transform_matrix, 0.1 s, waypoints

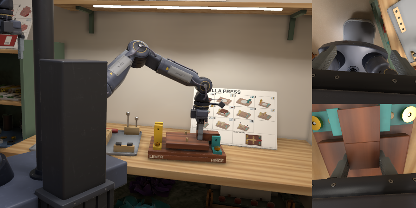R -148 -675 85, 0 1 -100, -57 82 0, 54. L 303 -54 404, 0 0 -100, 0 -100 0, 110. Base. Camera -739 433 436, 59 -78 -17, -79 -61 4
right matrix: -0.819 -0.573 0.002 -0.148 -0.573 0.819 0.006 -0.675 -0.005 0.004 -1.000 0.085; gripper: 0.054
left matrix: 1.000 0.000 -0.001 0.303 0.000 -1.000 0.002 -0.054 -0.001 -0.002 -1.000 0.404; gripper: 0.110
base: 0.000 0.000 0.000

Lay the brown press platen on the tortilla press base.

right matrix: -0.820 -0.573 0.010 -0.148 -0.573 0.820 0.011 -0.674 -0.014 0.003 -1.000 0.076; gripper: 0.044
left matrix: 1.000 0.000 -0.001 0.304 0.000 -1.000 0.001 -0.053 -0.001 -0.001 -1.000 0.404
